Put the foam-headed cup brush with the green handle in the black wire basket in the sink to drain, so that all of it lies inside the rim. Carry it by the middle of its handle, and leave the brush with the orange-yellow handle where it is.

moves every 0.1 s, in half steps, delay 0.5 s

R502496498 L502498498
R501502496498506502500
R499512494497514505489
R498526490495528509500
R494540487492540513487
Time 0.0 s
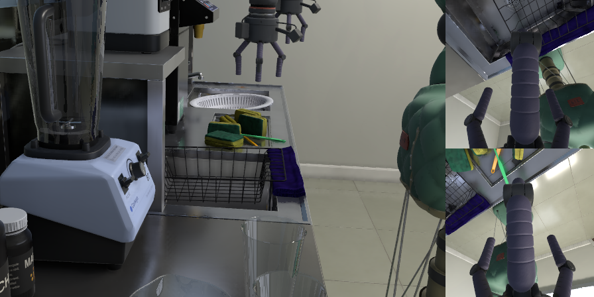C516 R552546709500600500507500600102e631450690 L524558597500600500507500600102e594460558

R491552483490554516500 L504496497
R488564480487564520489
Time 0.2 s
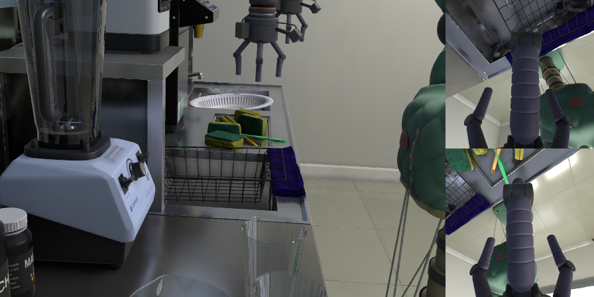C516 R552546709500600500507500600102e631450690 L523558597500600500507500600102e594460558

R488574478486572523500
R486578476484576525489
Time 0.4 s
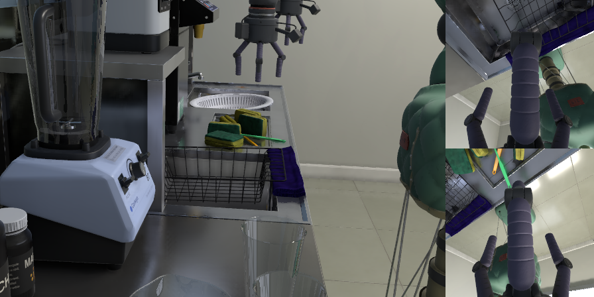C516 R552548709499600499511501599091e631450691 L523558597500600500507500600102e593460558

R486580476484578525500
R486580478484580525490
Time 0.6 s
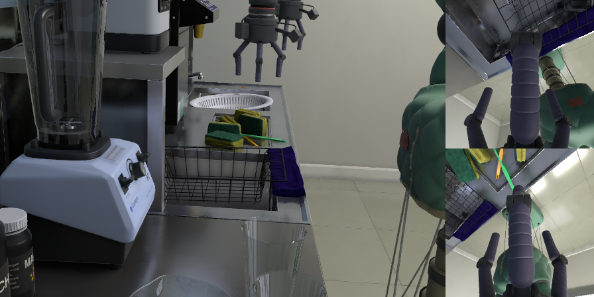C516 R551551708494600497523504597083e631451691 L523558597500600500507500600102e593460558

R486576478486576525500
R487570482488572524500
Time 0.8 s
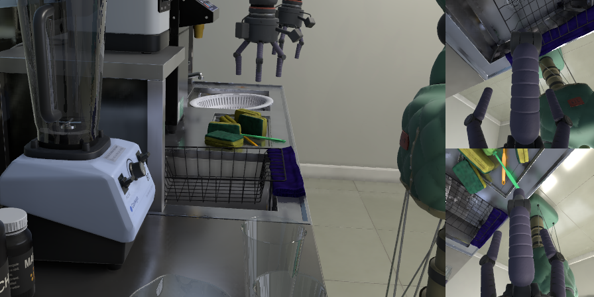C516 R550557707488599495542510590073e631452692 L524558597500600500507500600102e594460558

R489564482488566522491
R489558484487560520500
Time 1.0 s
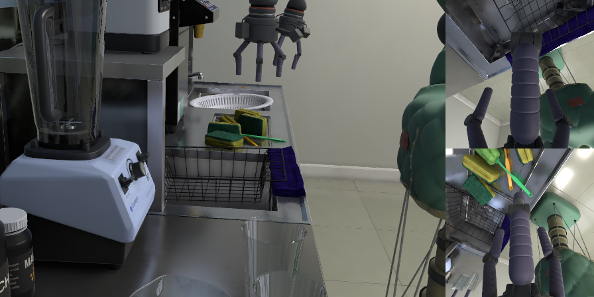C516 R549565705480598494560517578065e631453693 L524558597500600500507500600102e594460558

R489554486489554518500
R490552488489552518495
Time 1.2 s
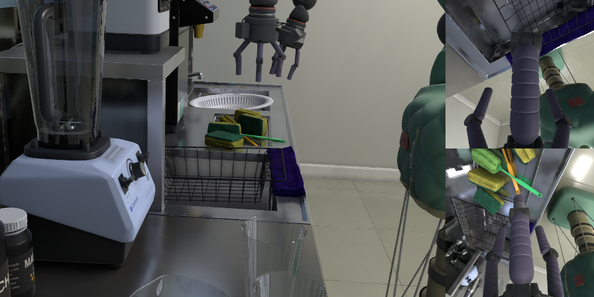C516 R547572703472596495575525561057e630455693 L524558597500600500507500600102e594460558

R488554490491552518500e517584457
R488556492490552516500e518592452
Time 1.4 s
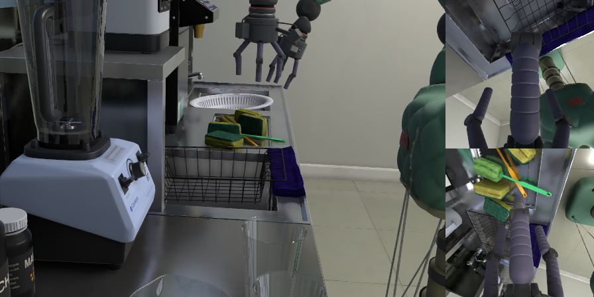C516 R546578702465594499584533543055e629458694 L524558597500600500507500600102e594460558

R487558494490552516500e516598451
R487556496490548516500
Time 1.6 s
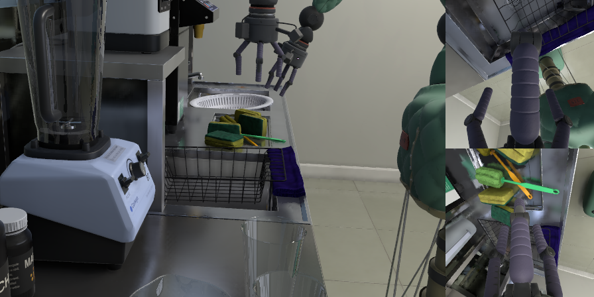C516 R545584700459591502588539526048e628461693 L524558597500600500507500600102e594460558

R489552498492542513500
R492538499494532511500e505566471
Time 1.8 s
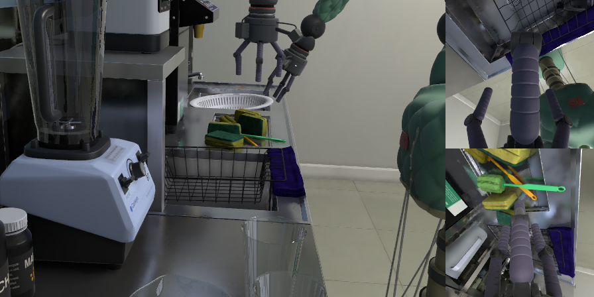C516 R544588700455589505589544512043e629467691 L524558597500600500507500600102e594460558

R496524501497522507500e497540484
R498510500
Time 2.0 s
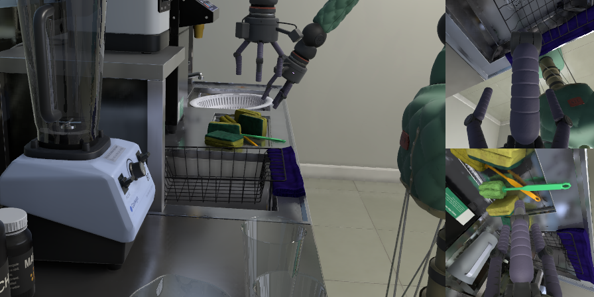C516 R542594699453587510588548497043e630474687 L524558597500600500507500600102e594460558

hold
hold
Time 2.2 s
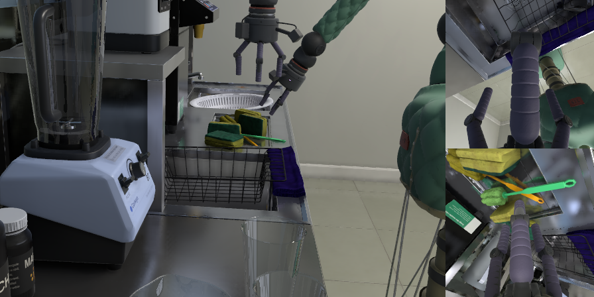C516 R541599699450586514584552483043e632482683 L524558597500600500507500600102e593460558

hold
hold
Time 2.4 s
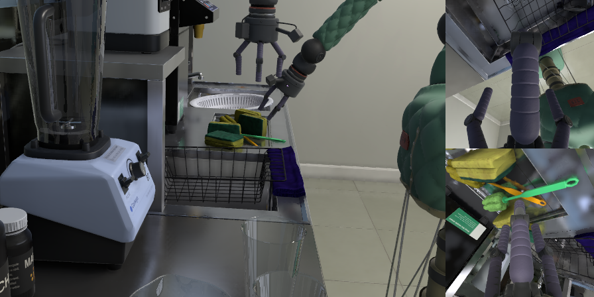C516 R540602699449584517581554475043e633489679 L524558597500600500507500600102e593460558

hold
R504494497
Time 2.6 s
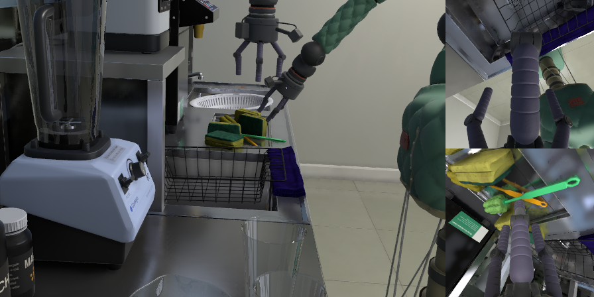C516 R540604699449584518579554472043e633490679 L524558597500600500507500600102e593460558

hold
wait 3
R498506500
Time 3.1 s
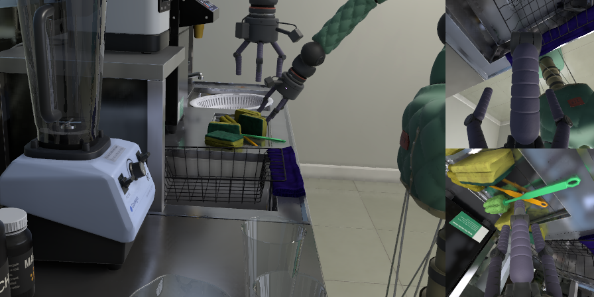C516 R540604699449584519579554472043e633491679 L524558597500600500507500600102e594460558

R494520501
R488540504
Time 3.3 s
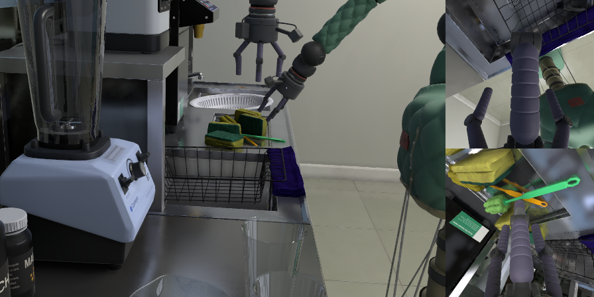C516 R540603699449584519579554472043e633490678 L524558597500600500507500600102e593460558

R485552507498500502500
R481560507
R481558507
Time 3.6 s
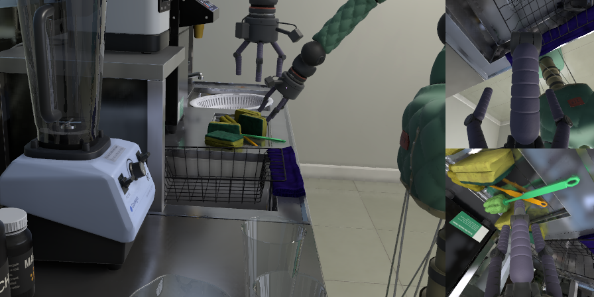C516 R540603699449584519579554472043e633490678 L524558597500600500507500600102e593460558

R485550505
R488538504
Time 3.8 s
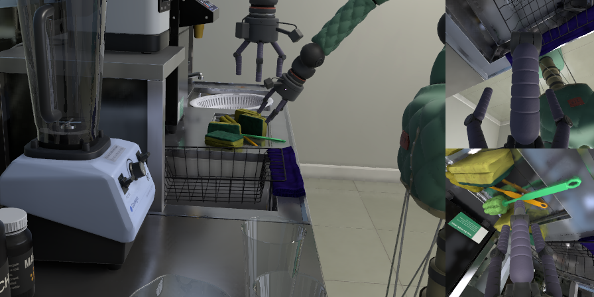C516 R539605699449584519579554472043e632492679 L524558597500600500507500600102e593460558

R494524501
R496512501
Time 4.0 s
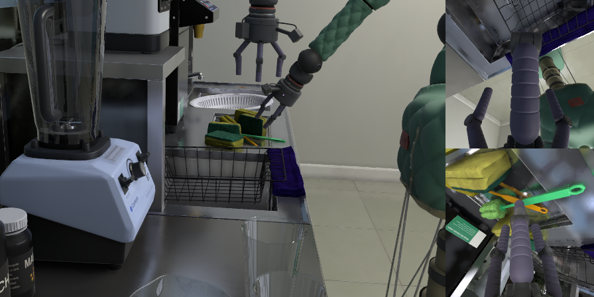C516 R538611700449584518579554472043e630495679 L524558597500600500507500600102e593460558

hold
hold
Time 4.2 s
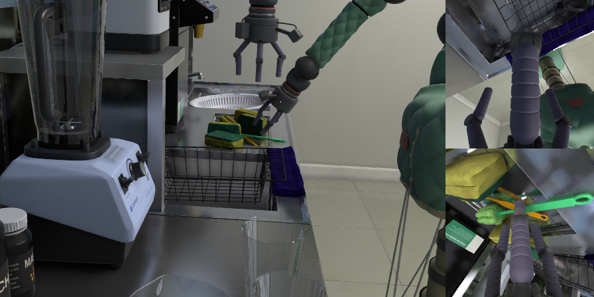C516 R536616701449584518579554472043e627500680 L524558597500600500507500600102e594460558

hold
R502498498500500500473
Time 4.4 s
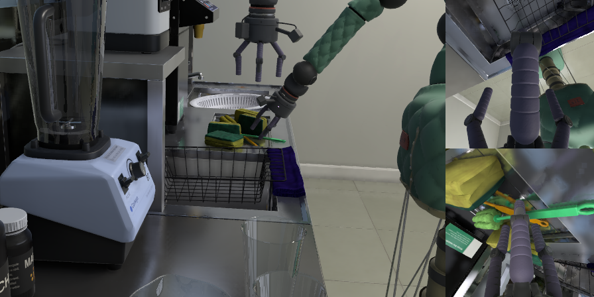C516 R535620701449584518579554472043e625503680 L524558597500600500507500600102e594460558

hold
hold
